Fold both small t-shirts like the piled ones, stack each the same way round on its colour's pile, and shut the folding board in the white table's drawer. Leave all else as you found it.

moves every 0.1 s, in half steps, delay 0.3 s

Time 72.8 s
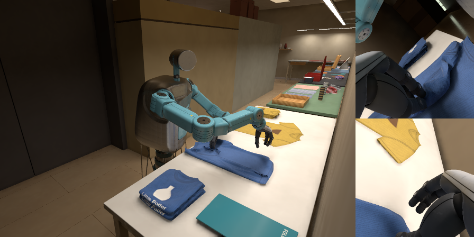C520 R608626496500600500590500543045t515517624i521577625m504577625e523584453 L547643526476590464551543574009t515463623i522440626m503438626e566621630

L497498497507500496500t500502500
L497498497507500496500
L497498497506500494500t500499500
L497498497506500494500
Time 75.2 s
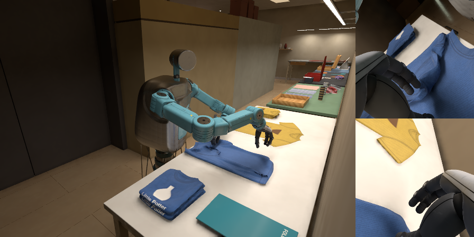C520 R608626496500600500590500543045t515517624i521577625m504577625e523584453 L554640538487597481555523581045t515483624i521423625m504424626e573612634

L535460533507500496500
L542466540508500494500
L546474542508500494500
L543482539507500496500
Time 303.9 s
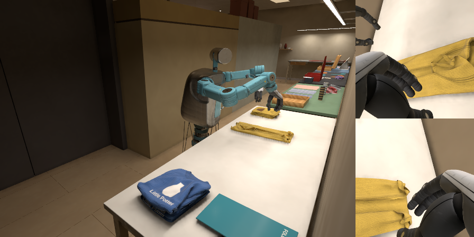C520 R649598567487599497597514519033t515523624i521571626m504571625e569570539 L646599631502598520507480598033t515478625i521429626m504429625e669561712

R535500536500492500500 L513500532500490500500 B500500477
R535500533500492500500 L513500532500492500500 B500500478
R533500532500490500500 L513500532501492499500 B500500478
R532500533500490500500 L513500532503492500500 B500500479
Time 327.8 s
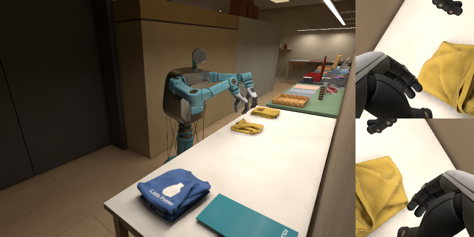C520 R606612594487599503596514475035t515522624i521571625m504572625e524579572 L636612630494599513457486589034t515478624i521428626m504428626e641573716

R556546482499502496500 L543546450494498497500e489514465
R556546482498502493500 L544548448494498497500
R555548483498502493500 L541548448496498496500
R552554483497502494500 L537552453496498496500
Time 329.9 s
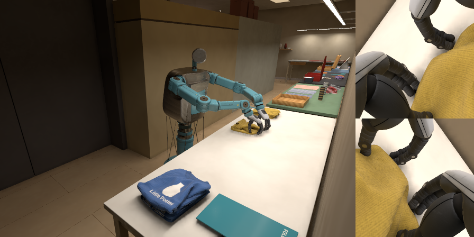C520 R632647587495600501596505472036t515521625i521572625m504572625e539594585 L654647606497600505454494588037t515480624i521428626m504428626e631590697

R494508500t500505500i500496500m500495500 L497508506i500506500m500506500
R493510502t500505500i500496500m500495500 L497508506t500496500i500506500m500506500
R493510502t500506500i500496500m500495500 L499508504t500496500i500507499m500506499
R493510499i500495500m500495500 L500508506t500496500i500507499m500506499
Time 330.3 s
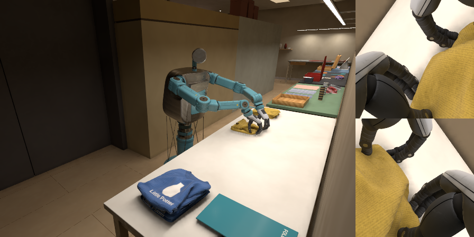C520 R631647587495600501596505472027t515525625i521568625m504565625e538594585 L653647608497600505453495588025t515475624i521435626m504436626e632590698

R493510499t501505500i500495500m500495500 L499508507t500495500i500507500m500506500
R493510499t501506500i500494500m500495500 L499508507t500495500m500505500
R492510500t501506500i500494500m500494500 L499508507t500495500i500506500m500505500
Rt500506500i500493500m500494500 L499510507t500495500i500508499m500506500
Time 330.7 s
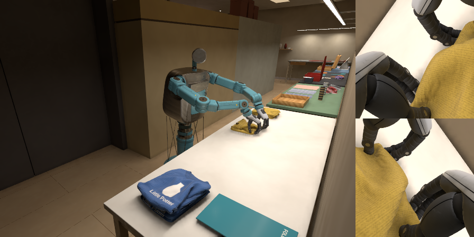C520 R630647587495600501596505472018t515529625i521564626m504560626e537594584 L653647608498600505454495588014t515472624i521442626m504443625e632590699

R494510500t500507499i500492499m500494499 Lt500494500i500509499m500506500
Rt500502499i499491499m500493499 L499510504t500494500i499504499m500507500
Ri499496499m500492499 Lt500491498i498509497m500504498
Lt502478492i498517493m501509495
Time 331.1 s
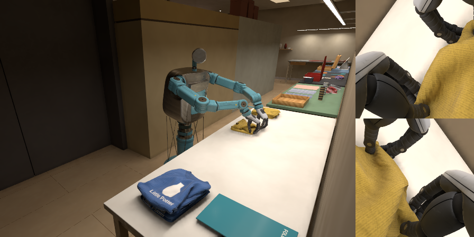C520 R629647588496600501596505472010t515533625i522560627m504555627e536594583 L652647609498600504454495588007t515469625i522445627m504447627e633590700

Rt501510498i499492497m501496497 Lt504466486i497524489m501513493
Rt502522493i499484494m501493495 L501510504t504463484i496524488m502514493
Rt504532487i499477490m501489493 Lm501514492
Rt504534484i498477489m501488493 Lt504463483i495523488
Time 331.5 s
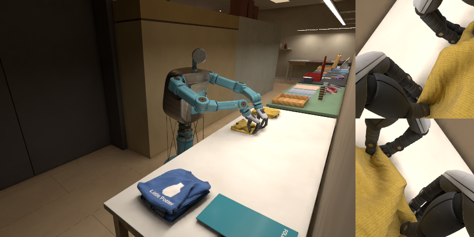C520 R629647588496600501596505472008t515532625i521558626m503552627e536594583 L652647609497600504454495588003t516469625i525451625m504449626e633590700

Lt505463483
R497510497 Lm501514492
Ri497478490
Rt504533485
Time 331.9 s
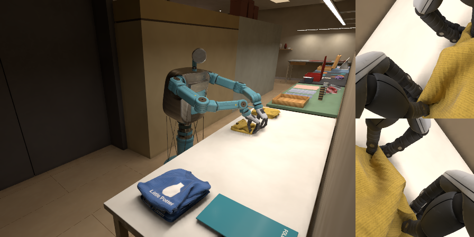C520 R629647588496600501596505472003t515536624i522554625m503552626e536595583 L652647609497600504454495588002t515467625i522450626m505450627e633590700

Rm502487494
Ri497478489m502487493
Ri497477489
Rt504534484
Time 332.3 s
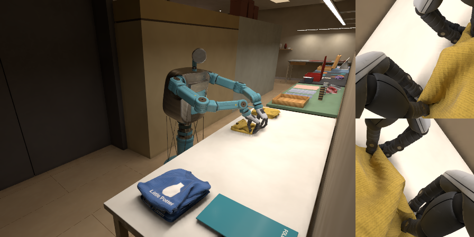C520 R629647588496600501596505472002t515536624i522554626m502552626e536595583 L652647609497600504454495588002t515467625i522450626m502450627e633590700

R497508497 L501508504
R496502499m504487493 L501502504
R493494499500502500500 L500492506499500499500
R493482499499502499500 L500480506497498497500e512486514
R493470499499502496500 L499468507497498497500
R492462500i498477489 L496458507497498497500
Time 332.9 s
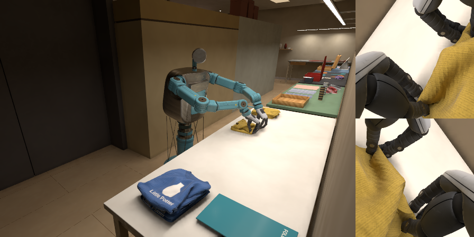C520 R629646588496600501596505472002t515535624i521554626m501551626e535594583 L652646609497600504454495588002t515467625i522450626m502450626e633590701

R490458502499502496500 L496452507496498499500
R489456503 L494452509496498499500
R489454503499502499500i498477489 L492452511
R487456504 L490452513
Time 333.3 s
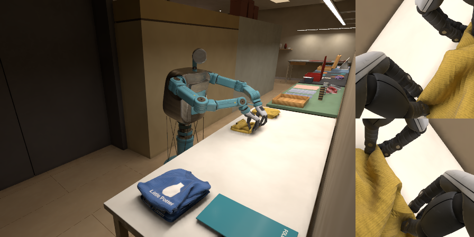C520 R628640588498600501596502471002t515535625i521553626m501551626e533593580 L651639610499600502453498588002t515467625i522450626m502450626e636586704

R485458505t505535484e493476487 L490452513
R485458507500500500500 L489454514
R485458507 L486456514
R483458509i498476489 L486456514
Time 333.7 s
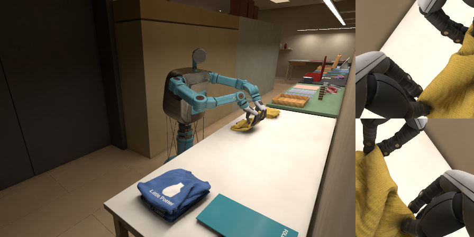C520 R625631590500600500595500470002t515535625i521553626m501550626e531589578 L648629612500600500452500588002t515467625i522450626m502450626e638582707

R482460510 L485456516e506472514
R480462512i498476488 L485456519
R480462512t505536483m504487493 L481458520
R479464513 L481460520
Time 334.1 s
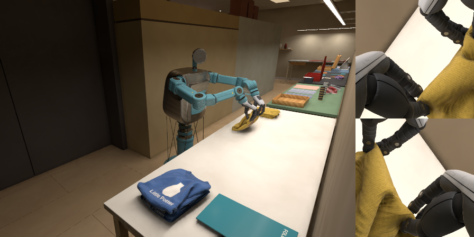C520 R622622592500600500596500470002t515535625i521553626m501550626e530585576 L645620615500600500452500588002t515467625i522450626m502450626e639577709

R476464513 L479460522
R476464513 L476460522
R478462515 L478460520
R478464515 L479460522
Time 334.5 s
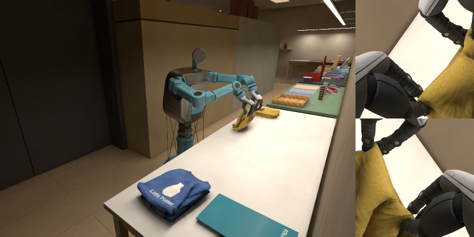C520 R619614596501600500596500470002t515535625i521552626m501550626e529582575 L641612618500600500452500588002t515467625i522450626m502450626e640573712

R476464513 L479460522
R476464513 L479460522
R479462513 L481460520
R480460512 L482458519
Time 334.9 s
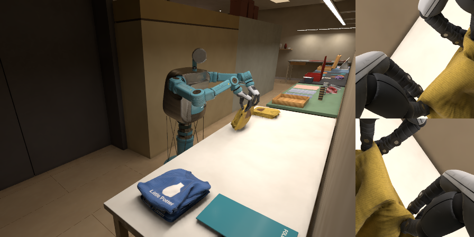C520 R614607599501600500596500470002t515535625i521552626m501550626e528578574 L636604623500600500452500588002t515467625i522450626m502450626e641570714

R483458509 L483456517
R486456506e501468499 L488452513e499468504
R492452503 L493450510
R494452500 L496450507
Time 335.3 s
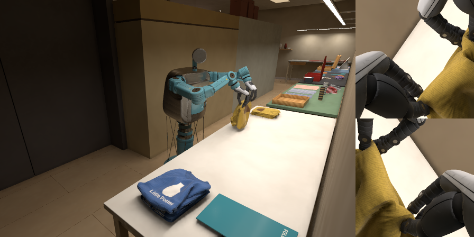C520 R610599602501600500596500470002t515535625i521552626m501550626e528575573 L631596626500600500452500588002t515467625i522450626m502450626e641566716

R497454497 L499452504
R499458496 L503458503
R500466497 L501464501
R500474497 L501474501
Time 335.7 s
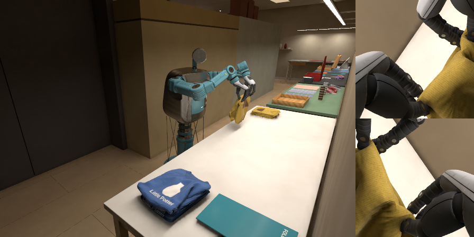C520 R609589603500600500596500470002t515535625i521552626m501550626e529568574 L629586628500600500452500588002t515467625i522450626m502450626e640560715

R499484496 L500480503
R497492497
hold
hold
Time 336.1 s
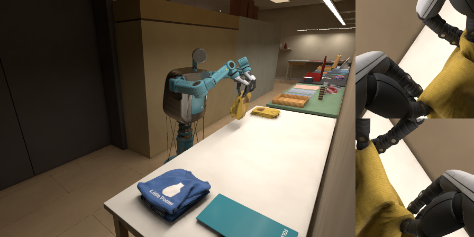C520 R609582603500600500596500470002t515535625i521552626m501550626e530565574 L629579628499600500452500588002t515467625i522450626m502450626e639557714

hold
hold
hold
hold
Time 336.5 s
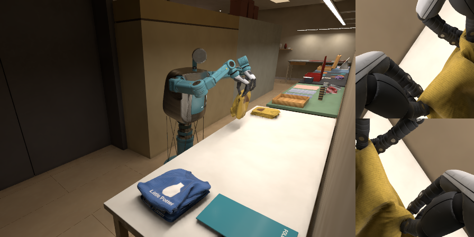C520 R609582603500600500596500470002t515535625i521552626m501550626e530565574 L629578628499600500452500588002t515467625i522450626m502450626e639557714

hold
hold
hold
hold
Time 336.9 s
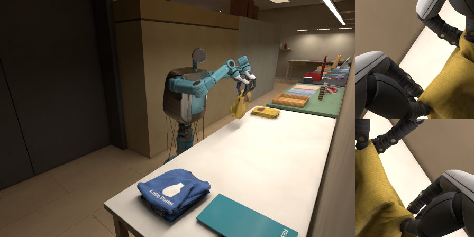C520 R609582603500600500596500470002t515535625i521552626m501550626e530565574 L629578628499600500452500588002t515467625i522450626m502450626e639557714

hold
hold
hold
hold
hold
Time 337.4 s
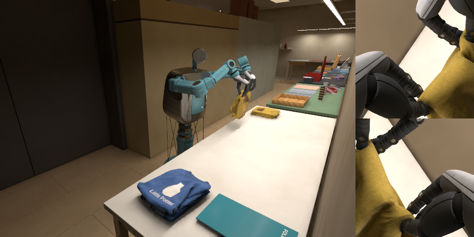C520 R609582603500600500596500470002t515535625i521552626m501550626e530565574 L629578628499600500452500588002t515467625i522450626m502450626e639557714

hold
B501503500
B501510500
R500500497 B500519500
B500529500
B500537500
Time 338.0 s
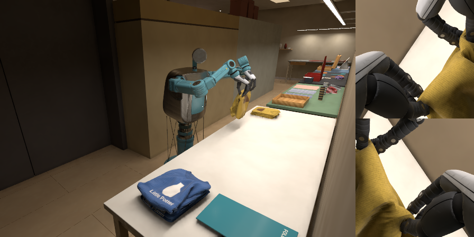C520 R610582604500600501596500470002t515535625i521552626m501550626e531565576 L630578629500600500452500588002t515467625i522450626m502450626e641557715

B500544500
B500550500
B500556500
B500561500
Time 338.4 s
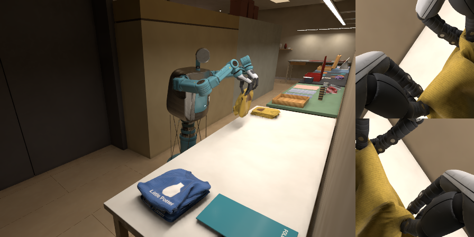C520 R620582616500600501596500470002t515535625i521552626m501550626e541565588 L640578641500600500452500588002t515467625i522450626m502450626e651557727

B500564500
B501566500
B501567500
B500567500
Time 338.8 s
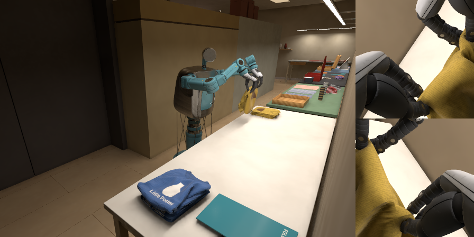C520 R638582637500600500596500470002t515535625i521552626m501550626e558565608 L657578662499600500452500588002t515467625i522450626m502450626e668557748

B500566500
B500563500
B500558500
B500553500
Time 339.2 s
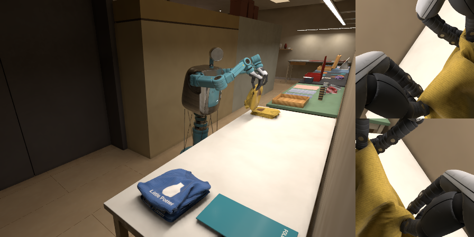C520 R657582660500600500596500470002t515535625i521552626m501550626e577565632 L677578685499600500452500588002t515467625i522450626m502450626e687557771

B501548500
L501498501 B501541500
B500533500
B500525500
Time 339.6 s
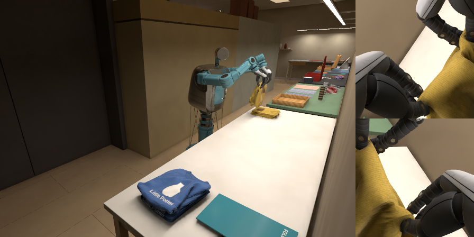C520 R672582679500600500596500470002t515535625i521552626m501550626e593565650 L692578704499600500452500588002t515467625i522450626m502450626e702557790

B500516500
B500507500
hold
hold
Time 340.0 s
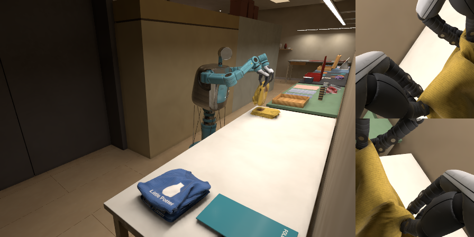C520 R680582688500600500596500470002t515535625i521552626m501550626e601565659 L700578713499600500452500588002t515467625i522450626m502450626e710557799

hold
hold
hold
R497500497
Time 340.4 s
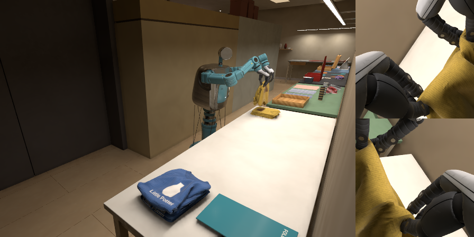C520 R680582688500600500596500470002t515535625i521552626m501550626e601565660 L700578713499600500452500588002t515467625i522450626m502450626e710557799

hold
hold
R500500500500500500500 L500500500
hold
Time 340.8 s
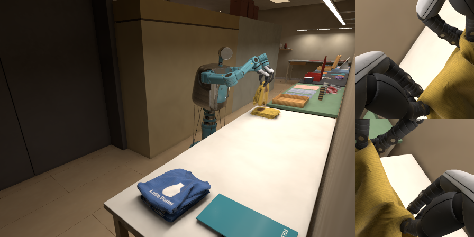C520 R680582688500600500596500470002t515535625i521552626m501550626e601565660 L700578713499600500452500588002t515467625i522450626m502450626e710557799

hold
hold
R503500494499500499500 L506498500499500499500
R507500490497500494500 L511498494494500497500
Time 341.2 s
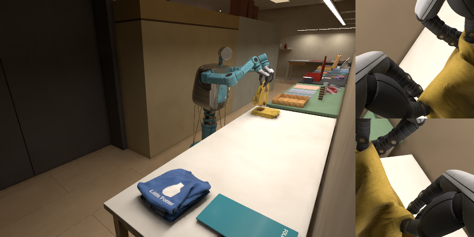C520 R680582689501600501596500471002t515535625i521552626m501550626e601565660 L700579713500600500452500588002t515467625i522450626m502450626e710557799

R512500484496500490500 L517500488490500496500
R517500480496500487500 L521500484487500493500
R521500476495500485500 L524498481484500490500
R524500473494502480500 L529498478483500489500
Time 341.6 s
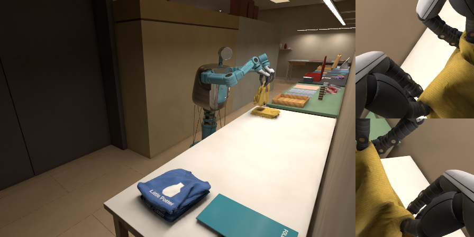C520 R682582687504600499596495471002t515535625i521552626m501550626e600566659 L702579711501600496452504588002t515467625i522450626m502450626e710558800

R526502470493502479500 L531500477483500489500
R526502470494500480500 L532502478481500488500
R525504471494500480500 L532502478480500489500
R525504471493500479500 L531504477480500489500
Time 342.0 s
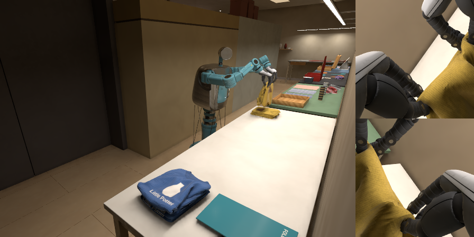C520 R688582681517598495594482471002t515535625i521552626m501550626e598569658 L708578706508599485453517587002t515467625i522449626m502450627e711561801

R526506473493500479500 L529504478480500489500
R526508473493502479500 L529506478481500490500
R526510473493502479500 L531508480481500490500
R525512474493500479500 L531510480480498489500e502520507
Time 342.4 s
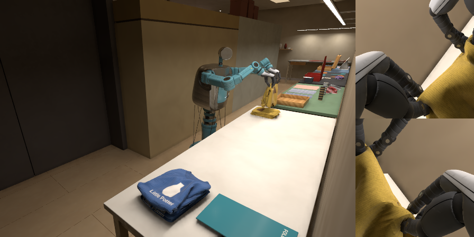C520 R694582676531594491590467472002t515535625i521552626m501550626e596574657 L714579700516595471455533583002t515467625i522450626m502450627e712565802

R525514474494500480500 L531512480480498489500
R525514474494500480500 L529512481480500489500
R522512477493500482500 L525512483484500490500
R519508480494500483500 L522508485486500492500
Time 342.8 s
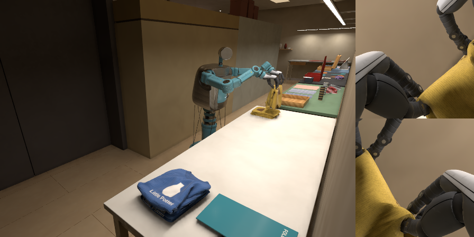C520 R700585670545588486584453474001t515535625i521552626m501550626e594579657 L721581695522588459457547577002t515467625i522450626m502450627e712570803

R514506486496500487500e493512499 L517504488487500493500
R510504490497502492500 L513504493491500494500
R506502494
hold
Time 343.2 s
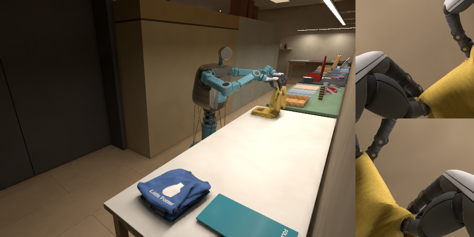C520 R705587666555582483579443476001t515535625i521552626m501550626e593584657 L725583691527582450461557572002t515467625i522450626m502450627e712575804

R499500499 L500500500
hold
hold
hold
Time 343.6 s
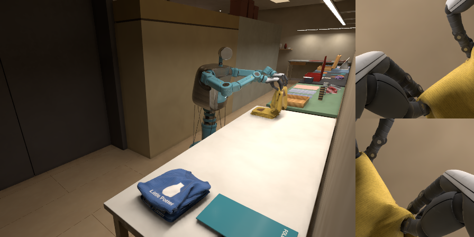C520 R705587666556581482577442476001t515535625i521552626m501550626e593584657 L726583691528581449461559571002t515467625i522450626m502450627e712576804

hold
hold
hold
hold
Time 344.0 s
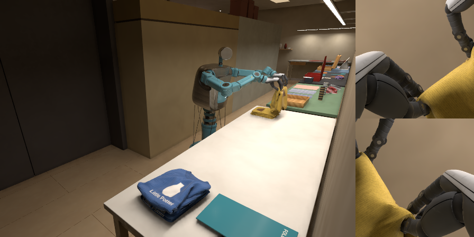C520 R705587666556581482577442476001t515535625i521552626m501550626e593584657 L726584691528581449461559571002t515467625i522450626m502450627e712576804

hold
hold
hold
hold
R500506500 L501506501
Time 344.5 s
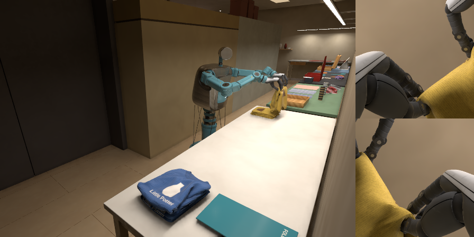C520 R705587666556581482577442476001t515535625i521552626m501550626e593584657 L726584691528581449461559571002t515467625i522450626m502450627e712576804

R501514499500500497500 L500512500497500500500
R500522497 L500522500
R499526496500500497500 L500528500497500497500
R497534500499500496500 L497534503497500497500
R494538503499500496500 L494538506496500499500
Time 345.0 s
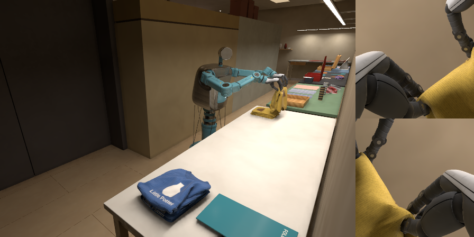C520 R706589666557581482577441476001t515535625i521552626m501550626e593586657 L726585691528581448461559571002t515467625i522450626m502450627e712578804

R489538506499500496500 L487538510496500499500
R485534510 L482536513497500497500
R480532514499500496500 L481532517497500497500e498522520
R479530516 L478530520e498520523
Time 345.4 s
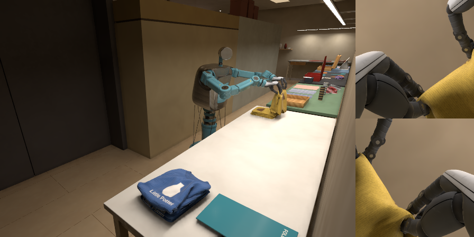C520 R705596666559579482575439476001t515535625i521552626m501550626e590592658 L725593691529579446462561569002t515467625i522450626m502450627e711585806

R478528517 L475530520497500500500e496522521
R476526519499500499500 L476530522
R476526519499500496500 L476530522497500497500
R475526517 L475528520
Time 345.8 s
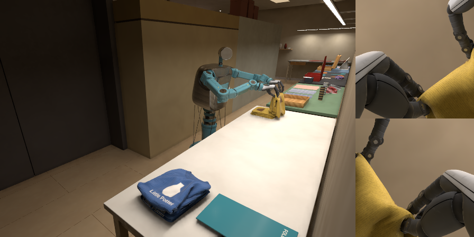C520 R701603669560577481574437477001t515535625i521552626m501550626e586598658 L720600695530577444463563568002t515467625i522450626m502450627e710590810

R475528517500500497500 L474526522499500499500
R475528520e479518502 L474526522497500500500
R475526520499500499500 L474526522497500500500
R475526520497500497500 L475526520499500499500
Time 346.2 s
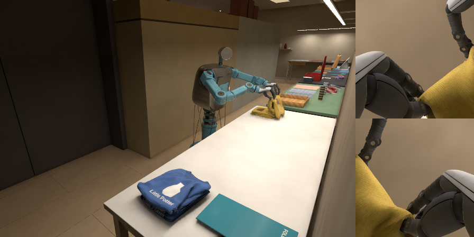C520 R696608673562576481572435477001t515535625i521552626m501550626e581604660 L715606699531576443464565567002t515467625i522450626m502450627e709595814

R475526520499500496500 L476526522497500497500
R476524519 L475528523
R476524519500500497500 L472528523496500499500
R475524517499500496500 L474528522496500499500e489518520
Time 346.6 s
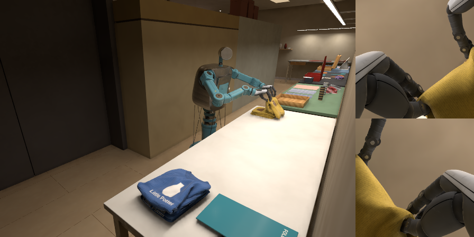C520 R690614678564574480571433478001t515535625i521552626m501550626e576608661 L710612704532575442464567565002t515467625i522450626m502450627e707601819

R473526519499500496500 L474528522497500497500
R475526520499500496500 L474526522497500497500
R476526519499500496500 L474528522496500499500
R476524519499500496500e476518510 L475528520496500499500
